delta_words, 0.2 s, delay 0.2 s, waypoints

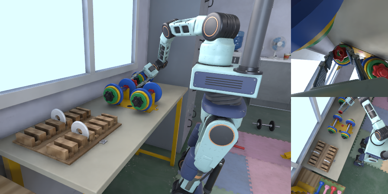R -54 298 1207, -67 45 -60, 70 64 -31, 52. Base. Camera 377, 2 31 95, 100 -5 0

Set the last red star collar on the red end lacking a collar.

R left 3 down 11 near 7 tipright 1 close 17 B500500500
